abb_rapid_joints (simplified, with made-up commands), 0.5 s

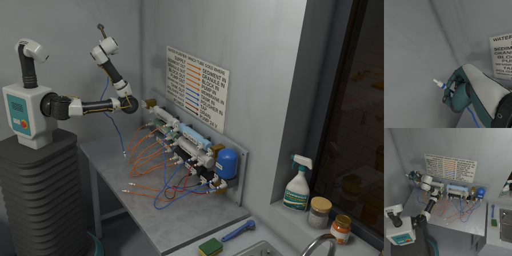R joints 80 34 129 83 -107 101, 379 -140 1509, 16 88 -45, 99 -13 10, 0, tips 17 36 108, 19 52 109, 7 45 63, -10 43 56, -22 42 51. Torso joints 397. Base. Camera -1059 -1460 1970, 80 41 -44, 48 -88 5
MoveAbsJ [79.9,34.2,129.5,82.6,-107.3,101.0], v10, fine, tool0;
g_MoveTo 0.0;
Set_thumb [17.0,36.0,107.6];
Set_index [19.0,51.8,108.9];
Set_middle [6.6,44.6,62.6];
Set_ring [-9.7,43.0,55.9];
Set_little [-21.8,42.0,51.0];
Set_torso [396.9];
Set_base [0.0,0.0,0.0];

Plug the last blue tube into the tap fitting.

MoveAbsJ [80.1,33.5,129.5,82.1,-108.0,101.2], v300, fine, tool0;
Set_thumb [18.1,44.1,103.5];
Set_index [20.0,45.2,104.7];
Set_middle [6.6,44.4,63.3];
Set_ring [-9.8,43.2,55.7];
Set_little [-21.4,42.0,51.0];
Set_base [-19.5,-34.2,-14.3];
